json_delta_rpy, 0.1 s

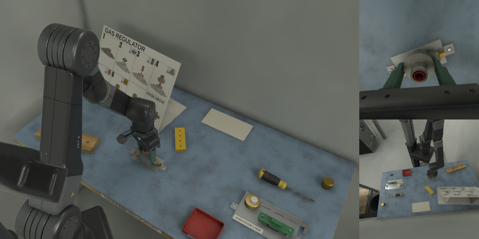R 296 -339 41, 0 1 -100, 96 28 0, 58. Base. Camera -413 -144 1010, 62 -29 -73, -42 -91 0

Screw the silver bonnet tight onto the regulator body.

{"arm": {"rotation": {"roll": 0.0, "pitch": 0.0, "yaw": -11.1}, "grip": 0.46}}
